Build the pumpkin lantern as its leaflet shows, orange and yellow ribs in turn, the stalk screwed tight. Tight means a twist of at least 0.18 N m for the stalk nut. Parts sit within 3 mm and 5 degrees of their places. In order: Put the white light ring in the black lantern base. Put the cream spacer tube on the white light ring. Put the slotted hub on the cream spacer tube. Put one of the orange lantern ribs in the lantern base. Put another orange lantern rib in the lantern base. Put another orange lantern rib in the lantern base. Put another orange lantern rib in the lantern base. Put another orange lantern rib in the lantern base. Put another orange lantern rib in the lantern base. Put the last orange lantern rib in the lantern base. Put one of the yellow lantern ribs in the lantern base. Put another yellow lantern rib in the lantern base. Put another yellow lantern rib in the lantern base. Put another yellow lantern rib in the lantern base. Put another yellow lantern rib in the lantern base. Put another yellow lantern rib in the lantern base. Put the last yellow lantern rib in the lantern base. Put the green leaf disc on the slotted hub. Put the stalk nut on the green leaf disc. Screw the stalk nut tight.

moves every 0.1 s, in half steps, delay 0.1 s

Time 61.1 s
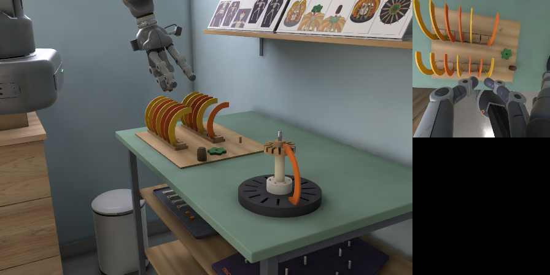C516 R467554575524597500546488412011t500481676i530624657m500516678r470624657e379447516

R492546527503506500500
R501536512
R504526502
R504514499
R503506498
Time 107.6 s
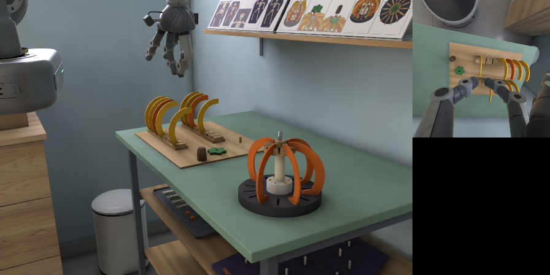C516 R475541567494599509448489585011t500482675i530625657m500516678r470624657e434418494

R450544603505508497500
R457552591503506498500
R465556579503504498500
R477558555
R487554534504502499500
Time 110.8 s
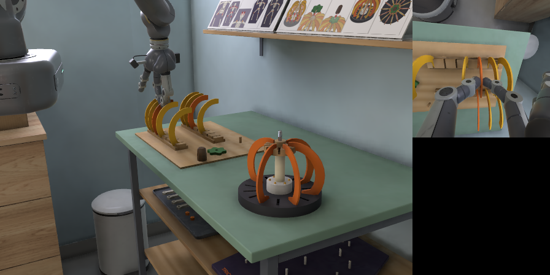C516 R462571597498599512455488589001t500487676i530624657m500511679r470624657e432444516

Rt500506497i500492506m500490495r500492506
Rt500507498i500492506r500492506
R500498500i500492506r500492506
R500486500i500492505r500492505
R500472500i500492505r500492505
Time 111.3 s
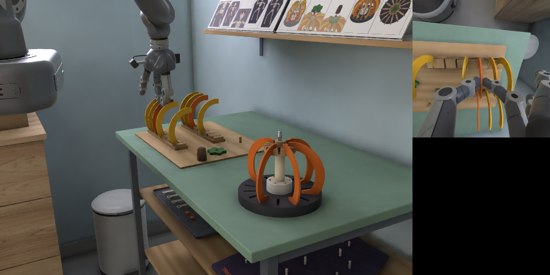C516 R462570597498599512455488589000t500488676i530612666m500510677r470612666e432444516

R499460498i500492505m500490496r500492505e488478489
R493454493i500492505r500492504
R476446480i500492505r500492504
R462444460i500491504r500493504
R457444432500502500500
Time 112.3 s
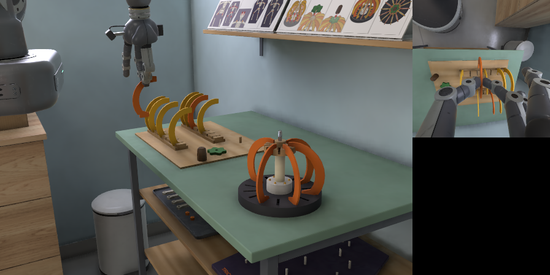C516 R453546567498599514459486590000t500488676i530595676m500511678r470595676e423414492

R539490382498512501500
R549494385498512501500
R556498388497512500500
R561500391499514498500
R564502396499514498500
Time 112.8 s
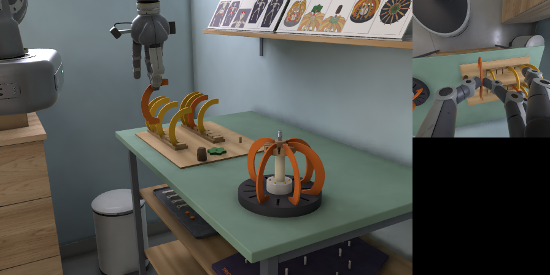C516 R465544535500599515470486594000t500488676i530595676m500511678r470595676e425403474

R569504396498512497500
R571508399498514497500
R573510402498514497500e519498479
R575512406497512495500
R579514408498512494500
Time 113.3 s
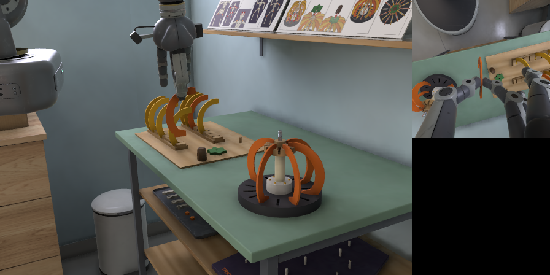C516 R484546507504599514481487597000t500488676i530595676m500511678r470595676e431400463

R582516408498512494500
R582520411497512495500
R584524414498512497500
R583528420499510496500
R577532429499508496500
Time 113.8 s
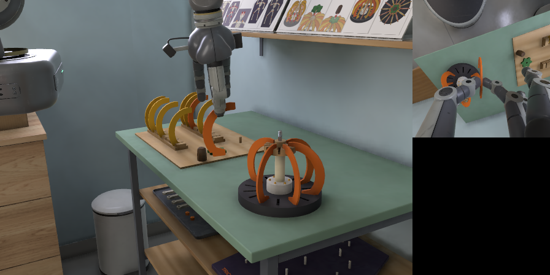C516 R509553481510599512493488599000t500488676i530595676m500511678r470595676e446404458

R566534441499506496500e557528497
R547538462
R527542479499502498500
R513536491
R505524497
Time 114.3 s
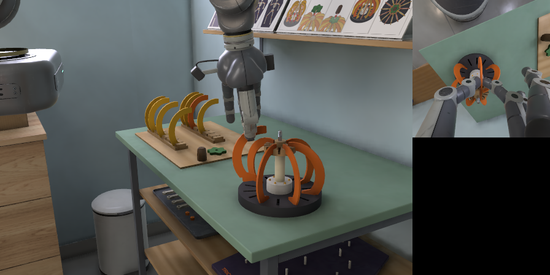C516 R521563471511599511496489599000t500488676i530595677m500511678r470595676e460412457

R498514501
R498508501
hold
hold
hold
hold
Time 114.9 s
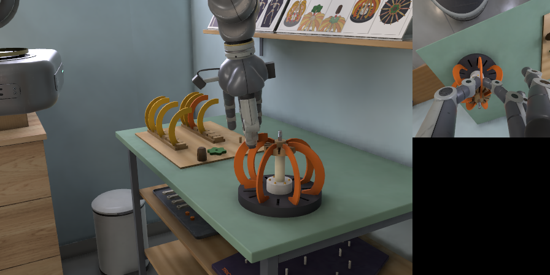C516 R521565471512599511496489599000t500488676i530595677m500511678r470595676e462413457

hold
R500504500497500500500
R499506498496500498500
R499506498
R499506498498500501500
R499506498
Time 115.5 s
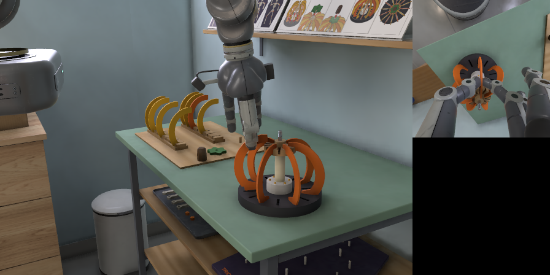C516 R521566471512599510495491599000t500488676i530595677m500511678r470595676e462413458

R501506502500500503500
R506508501499500506500
R510510500500500510500
R512510499502500510500
R512508496503500508500
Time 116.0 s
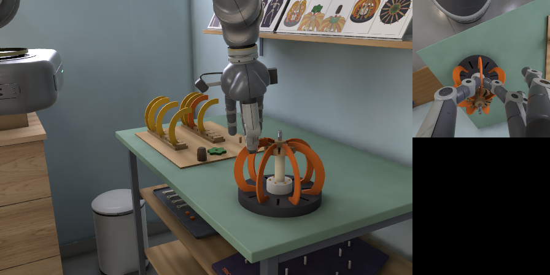C516 R522569471506599509496491600000t500488676i530595677m500511678r470595676e466417460

hold
R502502499501500502500
hold
hold
Rt500504498m500492497
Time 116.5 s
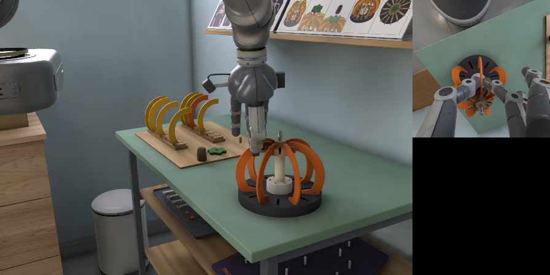C516 R523569470504599510496490599000t500488676i530595677m500511678r470595676e467418459

Rt500501499m500497499
Rt500499500m500501500
Rt500498500m500502500
Rt500497500m500503500
Rt500496500m500504500
Rt500496500i500502499m500503500r500502499
Ri500516492r500514493
R500498500t500498500i500520488m500501500r500520489
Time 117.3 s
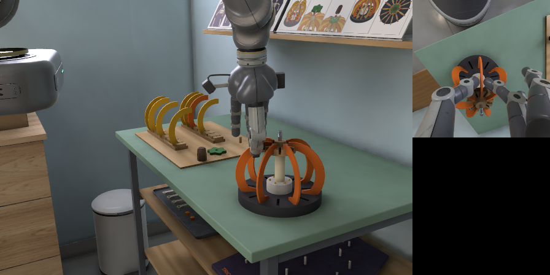C516 R523570470504599510496490599009t500483676i530596676m500516678r470596675e467418459

R499488498i500520487r500517490
R499478498i500515489r500515489
R498472501i500510492r500511491
R495472511
R490474534500498500500i500504497r500504496
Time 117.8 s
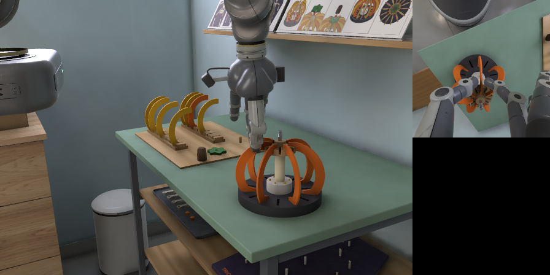C516 R523566470504599511496490599011t500482676i530621660m500516678r470620661e465415459

R481478557500496500500
R474482584500494497500
R470484604500494497500e461494549
R467486613500492497500
R466488619499490496500
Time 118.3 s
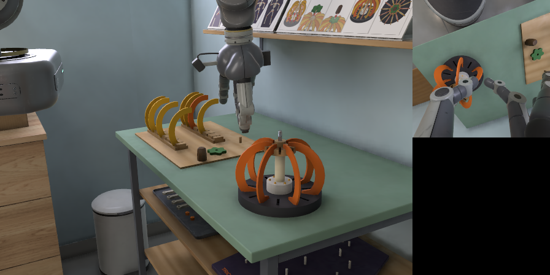C516 R517559492505599511492489599011t500482676i530624657m500516678r470624657e454412469

R468490618501488494500
R467490616502488496500
R467490616502488496500e467512550
R468492618501486494500
R466494619501486494500
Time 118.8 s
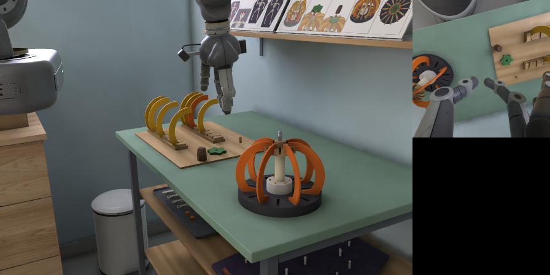C516 R509557521508599512481489598011t500482676i530625657m500516678r470624657e447414480

R467494616504486495500
R467494616504486495500
R468494618504486495500e470528551
R466496619504488495500
R466496619504488495500
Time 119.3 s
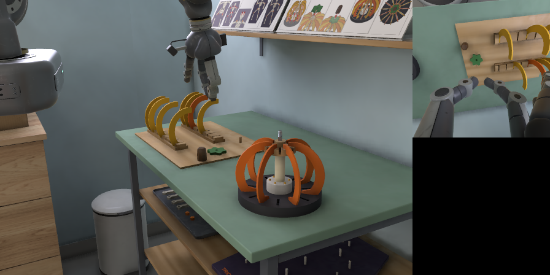C516 R500555554510598515468489594011t500482676i530625657m500516678r470624657e439421494

R469498617504488495500
R469500617502488496500
R469502617502488496500
R470506614504490495500
R475512600505492497500e487562548
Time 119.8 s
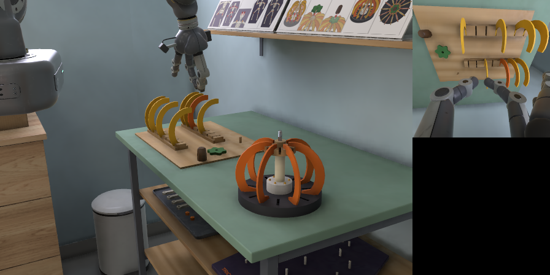C516 R491555587512598517457490590011t500482676i530625657m500516678r470624657e434433508

R480516587503494498500
R490526563
R497534541
R502532520
R503524508
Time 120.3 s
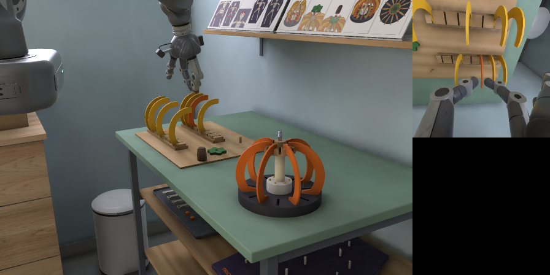C516 R487562609513597518453490588011t500482676i530625657m500516678r470624657e432452519

R503514500
R503508500
hold
hold
hold
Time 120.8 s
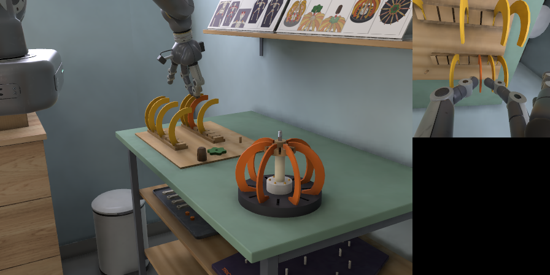C516 R487565609513597519453489588011t500482676i530625657m500516678r470624657e433453520

hold
hold
R501512502
R502524503500498500500
R505530504
R506524505
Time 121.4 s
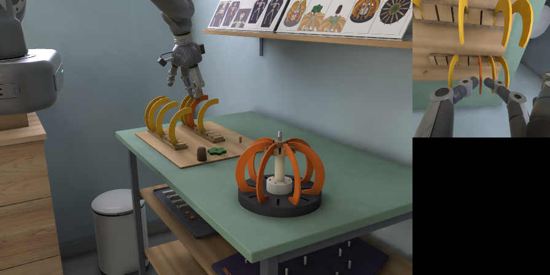C516 R487568610513597519453489588011t500482676i530625657m500516678r470624657e434455521

R502518503
R501510502
hold
hold
hold
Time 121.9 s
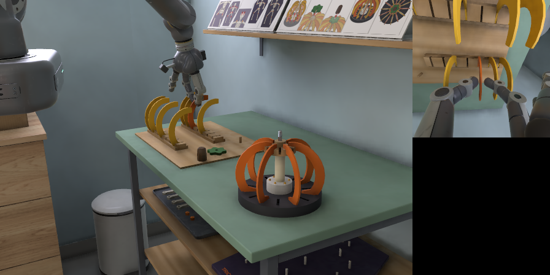C516 R488572611513597519453489587011t500482676i530625657m500516678r470624657e435459521

Rt500505500m500495500r500501500
hold
R500500500501502502500m500495500
Rt500505500m500495500r500499501
Rt500505500m500495500
Rt500501499i500499501m500497498
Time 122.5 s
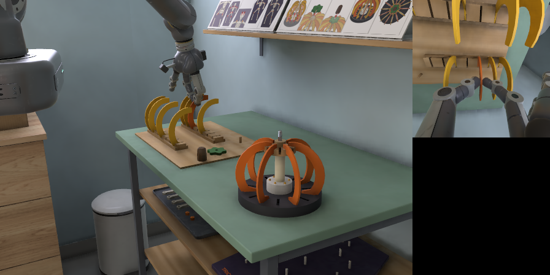C516 R488572611513597520453488588002t500486676i530625657m500511678r470625656e435459521

Rt500503498i500495504m500492496r500497503
Rt500505497i500493506m500489495r500492507
Rt500506497i500492506m500490496r500492507
Ri500492506r500491507
Rt500506498i500492506r500491507
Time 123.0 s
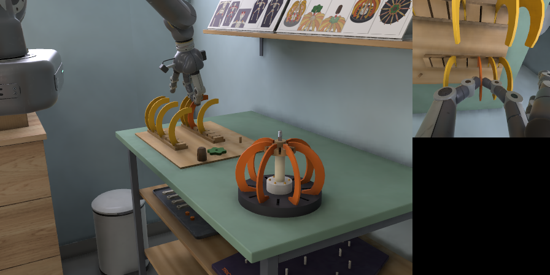C516 R488572611513597520453488588000t500487675i530618662m500510678r470619662e435459521

Ri500492505r500493505
R502496499i500492505r500494504
R500486500i500492505
R499472498i500492505r500496502
R498460497i500492504r500496502
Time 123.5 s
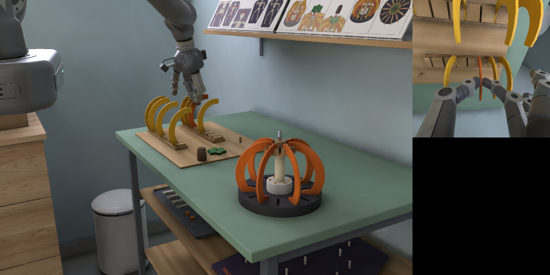C516 R488571611513597520453488588000t500487676i530606670m500510678r470608670e435458521

R496450491500502500500i500492504r500496502
R488440469500510500500i500494503r500495503
R484430445500520500500r500495503
R484424421499530498500e444408461
R488426403499540498500
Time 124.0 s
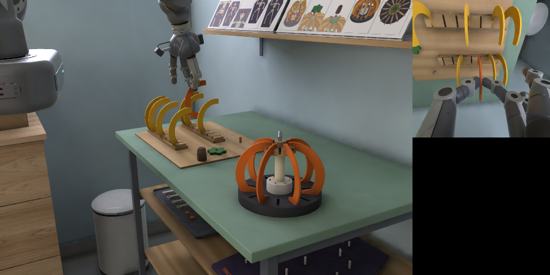C516 R486554602515597519463488592000t500487676i530595676m500510678r470600674e427438514

R500432395499548498500
R511440390499554498500
R525450390496558498500
R537458389496560498500
R548466391496562498500e473480482
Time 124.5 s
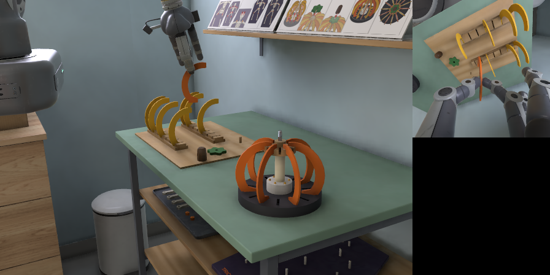C516 R488538573524597510510487599000t500487676i530595676m500510678r470599675e415420501

R558474391496566498500e482494495
R569484396494568499500e497506507
R576494400494568499500e513518518
R584504404496568498500e525530529
R588514409496568498500
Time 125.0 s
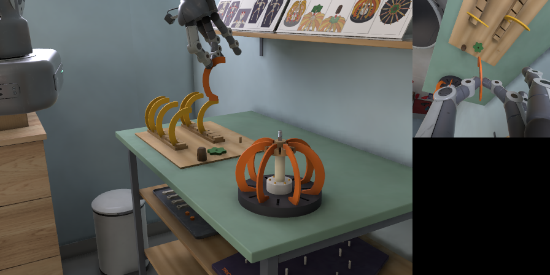C516 R503533546526596494561489578000t500487676i530595676m500510678r470599675e414420501

R588524414496566498500
R591532417497562500500
R587542419497558500500
R585552419497556500500
R573564419497550500500e578572521
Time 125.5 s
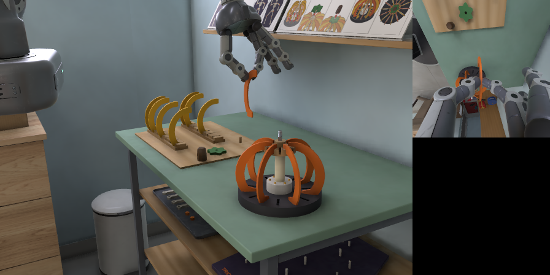C516 R527540522517596477595490528000t500487676i530595676m500510678r470599675e430433509

R562570418497546500500
R541570420499538498500
R525566424499530498500
R507556434499518498500
R498544448502508499500
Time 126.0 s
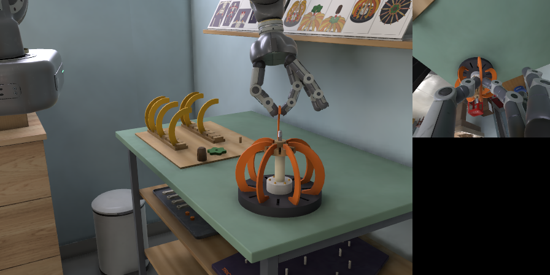C516 R542560498505595469599490486000t500487676i530595676m500510678r470599675e450451512

R494528463502502499500
R494516475
R497510485
R500506493
R499502496
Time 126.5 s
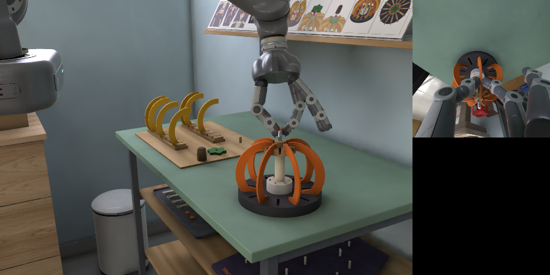C516 R541567490505595470598490484000t500487676i530595676m500510678r470599675e452451511

hold
hold
hold
hold
R500502500
R497506500499502498500
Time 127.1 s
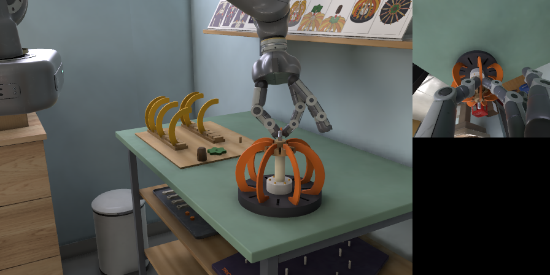C516 R541567490505595470598490484000t500487676i530595676m500510678r470599675e452451511

R497508500
R498506501
R501506502503500500500
R500506500504500499500
R498508494506500498500e500494497
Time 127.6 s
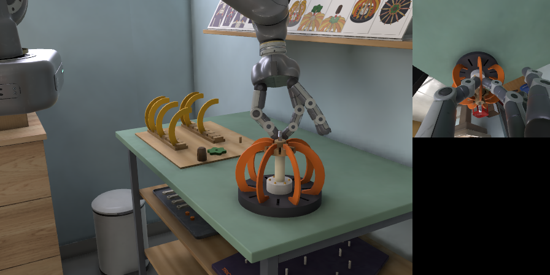C516 R540569490505595471598489483000t500487676i530595676m500510678r470599675e452452511

R498508490509500499500e503490493
R498508487510500498500
R499506488510500498500
R498504494
R499502498
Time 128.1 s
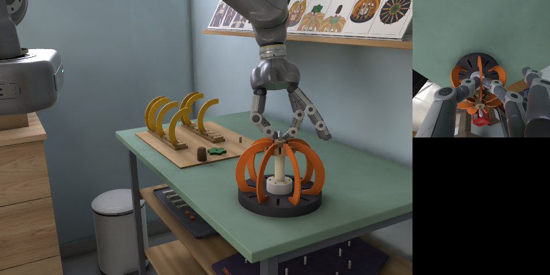C516 R540571487507597478598489482000t500487676i530595676m500510678r470599675e453449509

hold
hold
Rt500505498m500493497
Rt500502499m500498499
Rt500499500m500501500
Rt500497500m500502500
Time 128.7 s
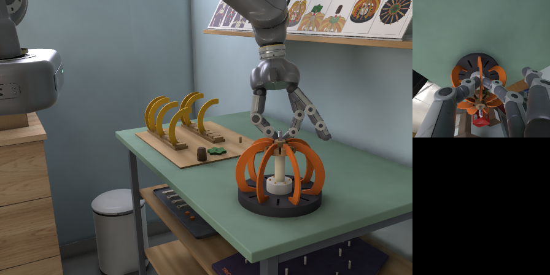C516 R540571488507597478598489482001t500487675i530595676m500511678r470599675e453448509

Rt500496500m500503500
Rt500496500m500504500
Ri500507497r500506497
Rt500498500i500517491r500514491
Rt500498500i500520488r500518488
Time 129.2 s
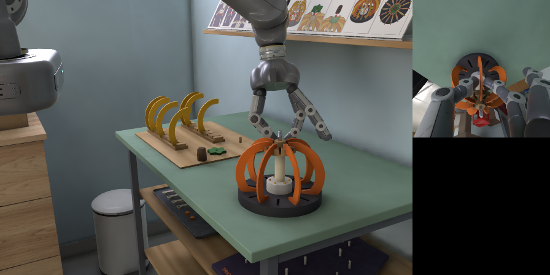C516 R540571487507597478598489482009t500483676i530599675m500515678r470603673e453448509

Ri500519487m500501500r500516488
R500498500i500512491r500511491
R500488503i500508493r500507494
R498478504i500504496
R494470509i500504496r500503498
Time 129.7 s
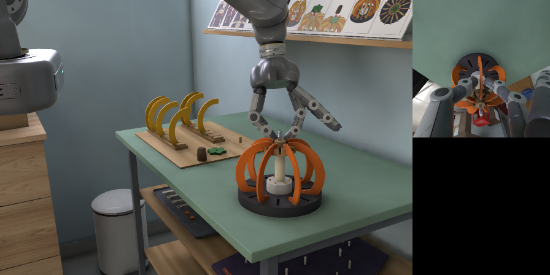C516 R540569488507597478598489482012t500481676i530621661m500517678r470623659e453448509

R489466515500502500500
R474466533502506499500i500505496
R456470553503512500500i500505496
R438476572504520499500r500502498
R425482584506526498500i500501499
